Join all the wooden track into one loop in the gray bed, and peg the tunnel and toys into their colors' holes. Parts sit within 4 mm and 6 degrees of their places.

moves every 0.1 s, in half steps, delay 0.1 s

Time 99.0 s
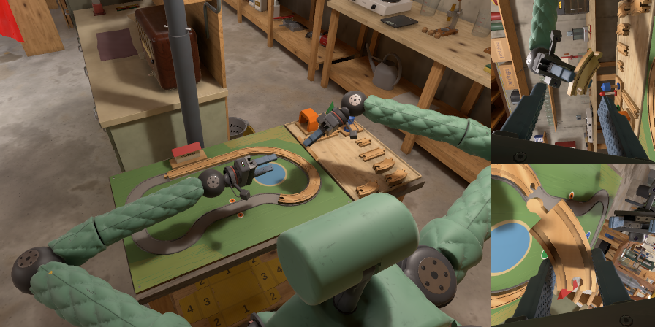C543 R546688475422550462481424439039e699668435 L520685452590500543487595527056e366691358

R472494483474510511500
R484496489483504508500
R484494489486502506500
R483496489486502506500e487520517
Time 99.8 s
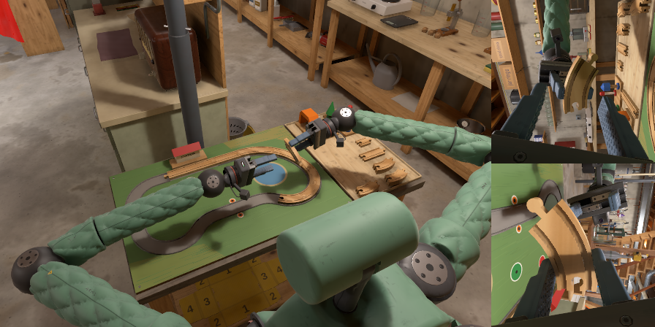C543 R534686470412524458487405471038e697676439 L520686452590500543487596527056e366691358

R483496489486504506500e487548515 Le505514506
R483494489486502506500e485550514 Le505512506
R483492489486502506500e481552515
R483494489484502506500e486554513
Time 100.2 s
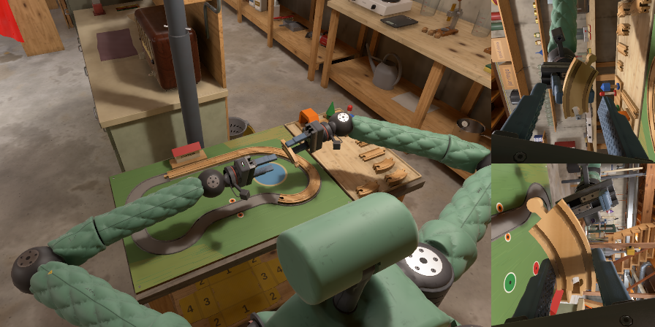C543 R531686468411516458491402482038e695685440 L520685452590500543487595527056e366691358

R483494489484502506500e481554513
R483494489484500506500e481556513
R483492489484500506500e482552511
R485496487486502506500e483550508
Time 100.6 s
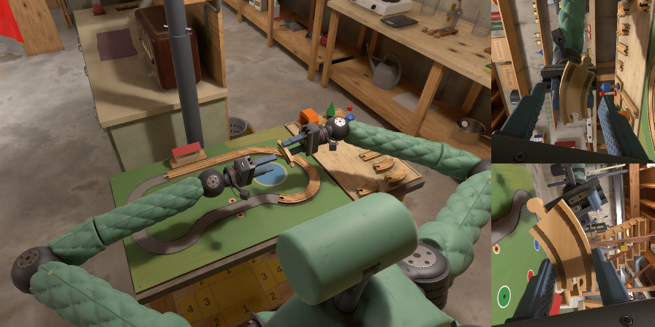C543 R527685466410507457495400493038e693695442 L520685452590500543487595527056e366691358

R488494490488502505500e483542508
R492494493493500504500e485532508
R495496496e489516507
Re490512505
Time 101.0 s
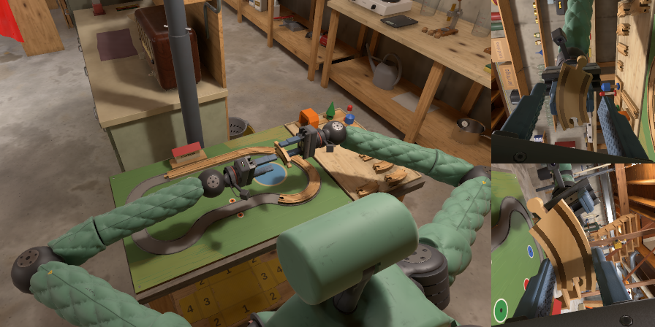C543 R525684465409500458499400502038e691703443 L520685452590500543487595527056e366691358

hold
hold
hold
L506498500
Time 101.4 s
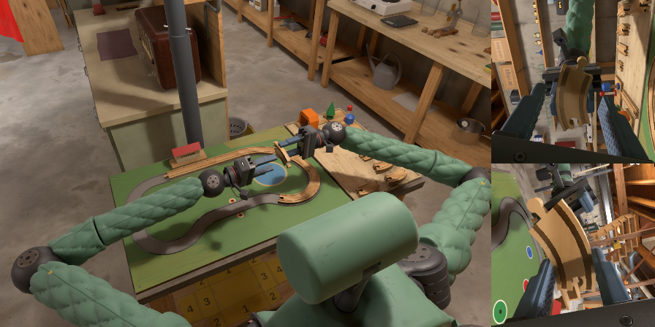C543 R525685465409500458499400502038e690704443 L520685452590500543487595527056e366691358

L513498504
L526498512
L535496516
L531496513
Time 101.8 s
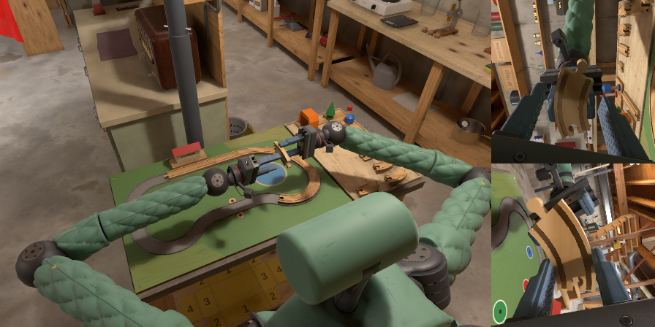C543 R525684465409500458499400502038e691704443 L524686454590500543487595527056e368690361

L521496508
L508498502
L502498499500500500469
hold
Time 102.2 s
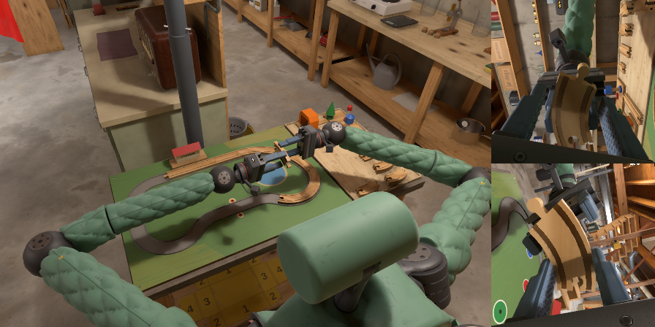C543 R525684465409500458499400502038e690704443 L528686456590500543487595527056e371687367

hold
hold
R499496498500500500517
hold
hold
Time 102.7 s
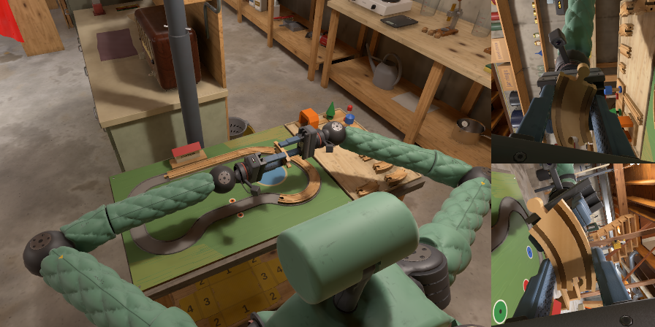C543 R525685465409500458499400502038e690704443 L528686456590500543487595527040e371687367

hold
R501498496
R510498501 L495496494
R519498508 L492496493
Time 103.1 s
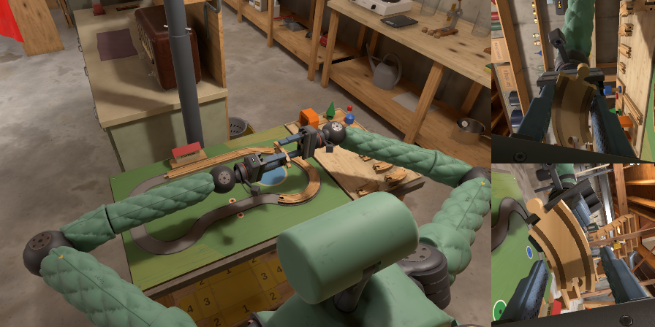C543 R525685465409500458499400503055e691704443 L528686456590500543487596527040e371687367

R527498514504500499500e507510492 L490496493498500501500
R533498522509500497500e505518491 L488498492493500504500
R538500534519498493500e499522496 L492500493483500508500
R538502547530498490500e495510503 L497502497476500512500
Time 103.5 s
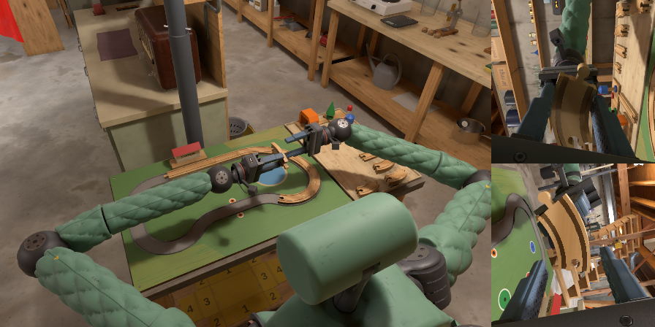C543 R531685469410503457497400498055e693705440 L526686455590504543486596523040e370684365

R537504551535498487500 L498504499471498514500e515382506
R537504553537496486500 L498504499468496518500e523374507
R533502549537494486500 L498504499468494518500
R532504547535492487500 L499504502468494518500
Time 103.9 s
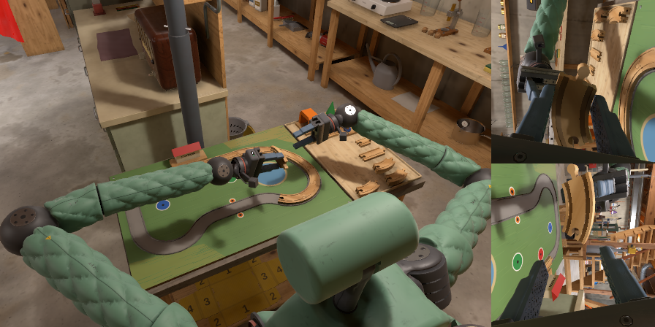C543 R540686480412522458489405472055e694703440 L526687456588522541475597501040e372659365

R533504551536492485500 L499504502466492517500e543394511
R538506561542488483500 L499506502463490520500e551390511
R546506570547484481500 L498506501457486525500e559394513
R555514581552478478500 L498506501452482530500e566400517
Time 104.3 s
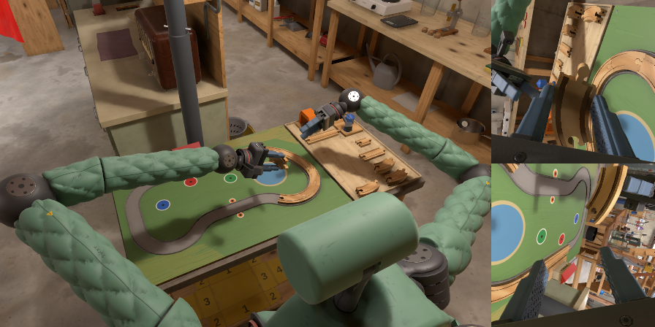C543 R548688493419544461482418445055e691701443 L525689457581545538463589474040e381633365

R563530591558472473500 L498514501447474532500e581400524
R569548604563466469500 L496524501445468538500
R576562610564460467500 L495538503444464542500
R578570611559454463500 L496550501448462543500
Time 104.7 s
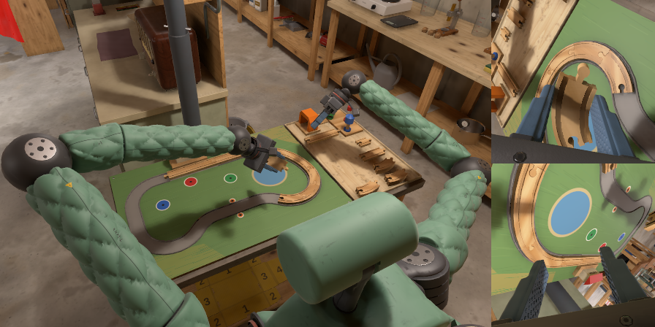C543 R562696514438573471486453413055e685699449 L525694458559576528453560436040e398608367

R576572610553452461500e454498536 L494560500454458543500e638430555
R575574612550448458500e454494535 L490564499457456546500e628460567
R575570607544448457500e457496531 L490564499464456546500e618488574
R572570603538448457500e458500529 L492564498471460542500e610502574
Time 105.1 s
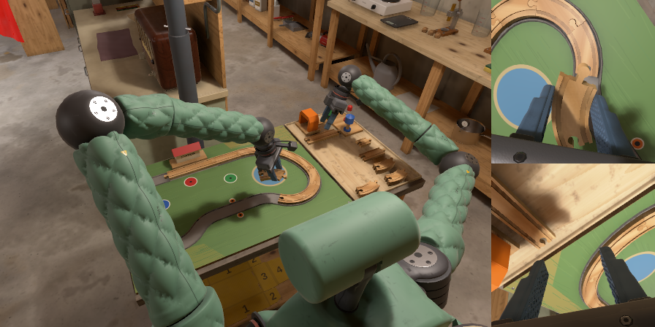C543 R579712538470594485512488401055e677698456 L523707458524596511465519408040e426590376

R564568588530454461500e464504525 L494562498480470534500e580524569
R549562567522464469500e472506517 L497560497487480523500e555534562
R527554537512478481500 L497560497495490511500
R512542516507488490500 L499556496
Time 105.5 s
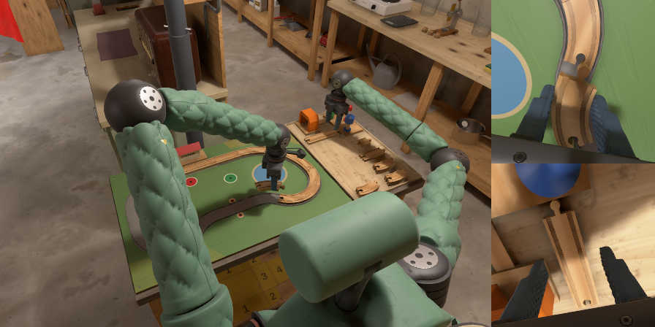C543 R592726555497600498540499408055e671697460 L522721459501600500482500402040e444592388

R503528503 L499550496
R498512499 L499538498
L499522498
L501510498
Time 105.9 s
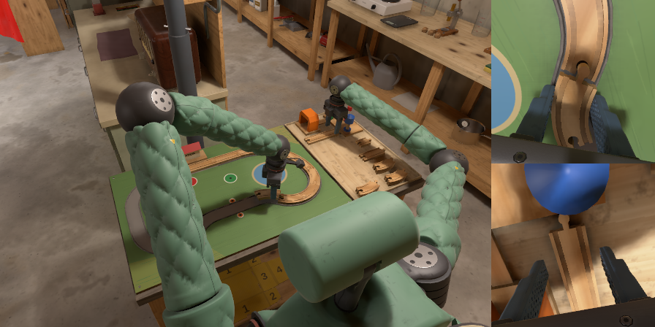C543 R593732557500600500543500410055e671699460 L522731459500600500482500402040e447596393

hold
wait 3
L499498498
hold
R499494496
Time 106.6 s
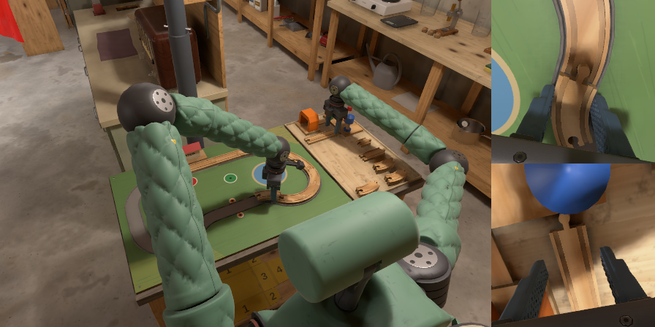C543 R593732557500600500543500410055e671699460 L522732459500600500482500402040e447597394

hold
hold
hold
L499496498499498502500
L496498499
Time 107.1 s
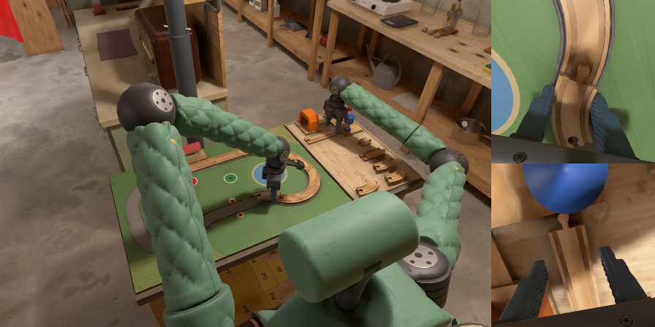C543 R593732556500600500543500410055e671699460 L522732459500600500483500402040e447597394

hold
L499502498
L499504498
L499506498e512512516
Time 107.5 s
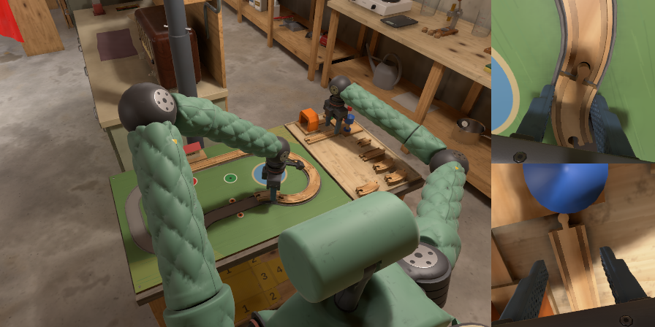C543 R593732556500600500543500410055e671699460 L522733459500600500483500401040e447597394

L499508498e514512517
L501512496e509518519
L501514496e505524520
L499510498e505522520
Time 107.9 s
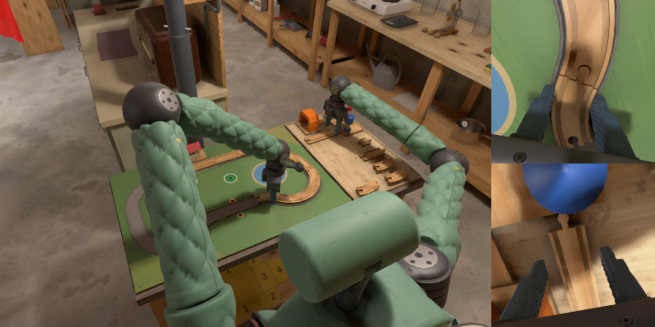C543 R593732556500600500543500410055e671699460 L522735459500600500483500401040e449597395

L499510498e503520518
Le503520518
R498498499
hold
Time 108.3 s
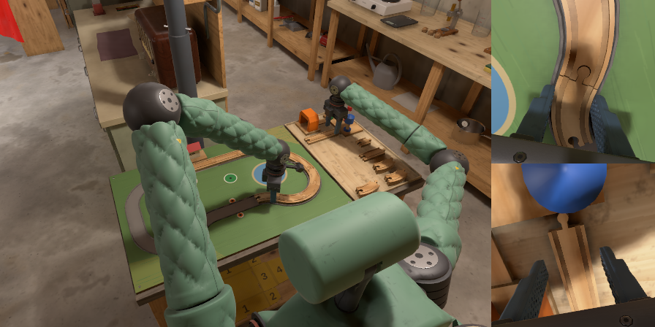C543 R593732556500600500543500410055e671699460 L522735459499600500483500401040e449597395

R499498498
R500508500
R500520500
R500526500
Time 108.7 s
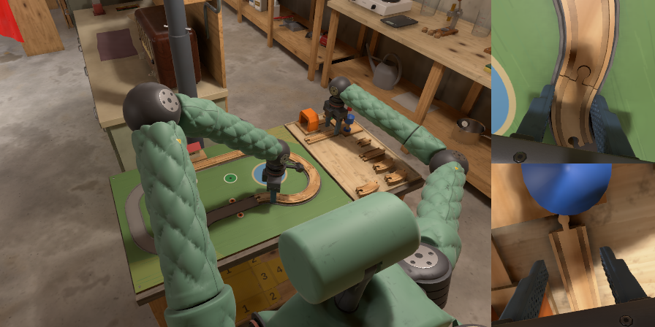C543 R593734557500600500543500410055e671699460 L522735459499600500483500401040e449597395

R498524499
R499514498 L499514498
R499502498500500500469 L499518498500500500514
hold
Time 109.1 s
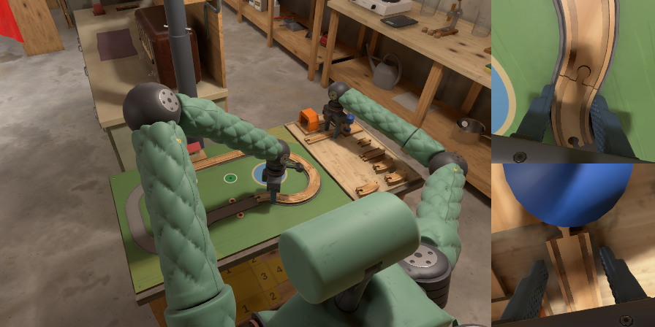C543 R593739557500600500543500410055e671701459 L522735459499600500483500401040e449597395

hold
hold
hold
hold
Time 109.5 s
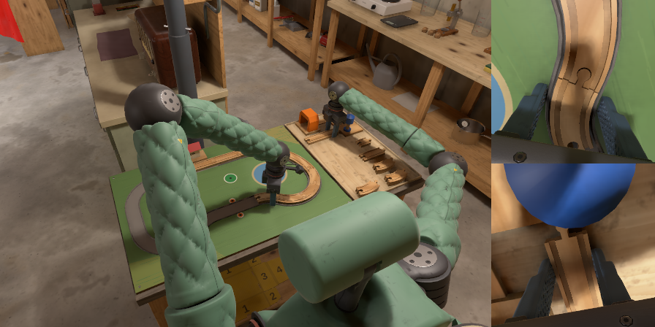C543 R593739557500600500543500410039e671701459 L522737459499600499483499401055e450598396

hold
R499492498 L500496500
R499484498 L500488500
R497468495 L500464500
R495450490 L499438498
R481436473 L493424494502502501500
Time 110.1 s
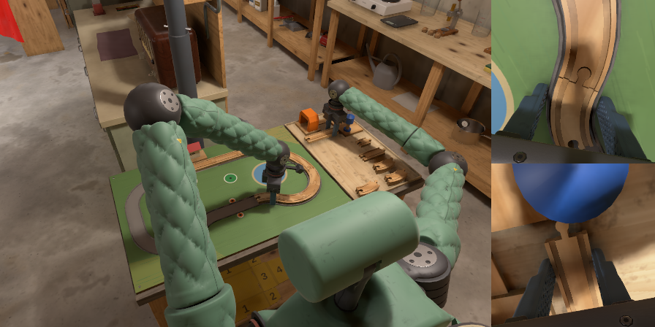C543 R592736557500600500543500410039e671701460 L522735459499600499483499401054e449597395

R463434456 L486422490e476482474
R442434435 L463420483500506500500e459482463
R425434415 L437420473500512500500e434484447
R415446406e481494513 L409420461500516500500e412488432
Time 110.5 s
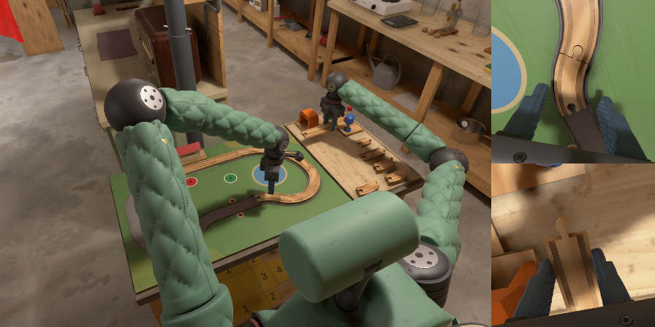C543 R585723548500600500543500410039e670697460 L518719457499600500481500402054e442590386

R409456400e481482513 L391418451498520499500e397492419
R410472396e481478513 L380418446498522499500e391498410
R413486399e477492516 L380422446500522500500e396506407
R413496399e470496518 L380422448500522500500e400512402
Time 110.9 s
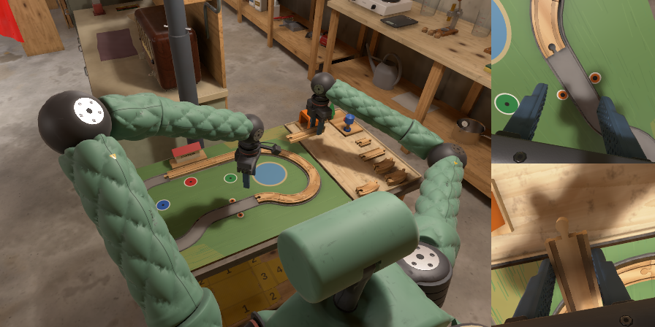C543 R566714528500600501543500410039e668693462 L497702448500600500467500406054e420586366

R409500398e465484521 L376420447499524502500e403518396
R409498398e457488525 L377420445499524502500e410524394
R411496399e448502526 L378420445500522500500e420530397
R411498399e442498529 L378420447498522501500e427534399
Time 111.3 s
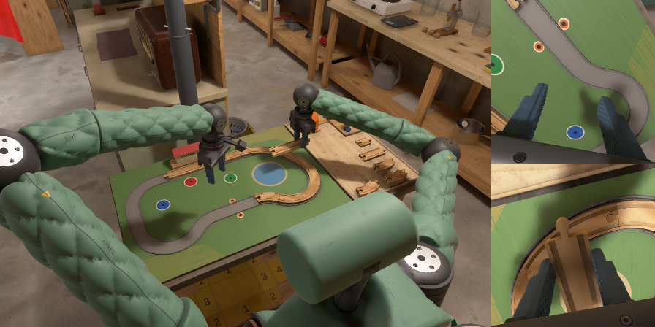C543 R547714507500600500543500410039e662690466 L471686437500600501452501412054e399589340

R411498399500502500500e439478530 L378420447498522501500e435538404
R411498399e430480532 L378418447499524502500e440540405
R411496399e421496533 L378420445500524500500e447542409
R412498401e414506531 L380424446500522500500e452550421
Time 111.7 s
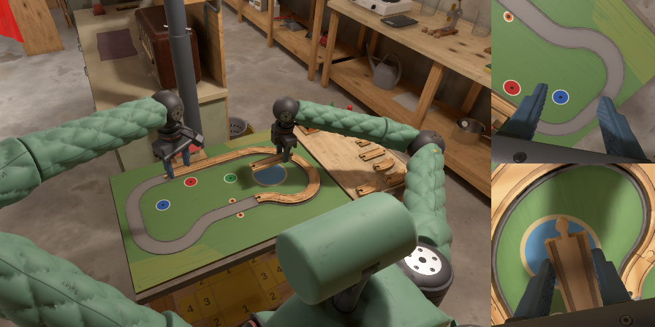C543 R528714486500600501542501409039e650687472 L445669426500600500438500422054e384596316

R416498404e414488529 L384432449498520501500e443572439
R419504407e417468528 L383448451499522502500
R422512410e414480523 L381466450499522502500
R437526425e424506517 L382480447499522502500
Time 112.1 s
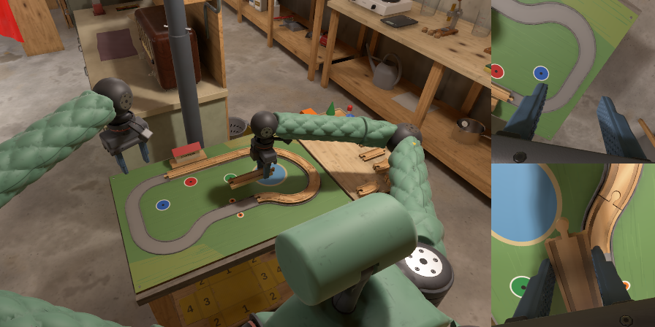C543 R510714466501600501542500409039e632683478 L419655416500600500426501433054e372610298

R456538445 L382490448499522502500
R476550470 L382498448499522502500
R491550487 L387498452498522501500e478560456
R501546498 L402496457499520502500e487544467
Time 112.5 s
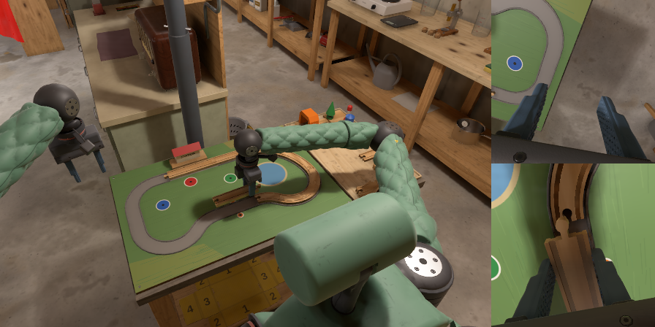C543 R499723453501600500542500409039e620685481 L393653405501600501416501446054e365625284

R504538499 L423496465499514502500
R504524499499500502500 L452496478499508502500
R502510501 L476496489499504502500
R502504501 L493496496499502502500
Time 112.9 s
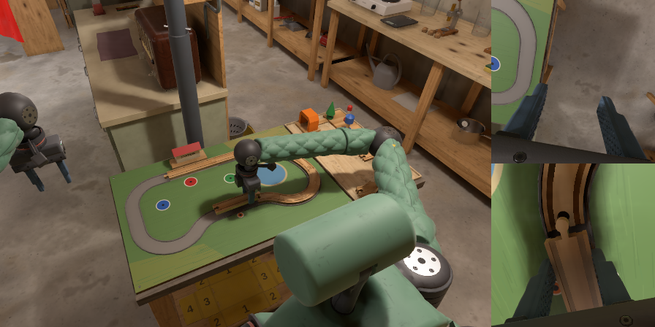C543 R498731453500600500542500409039e621690481 L376653397501600500410501456054e362633276

hold
hold
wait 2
R502498499
R504498499 L506496502
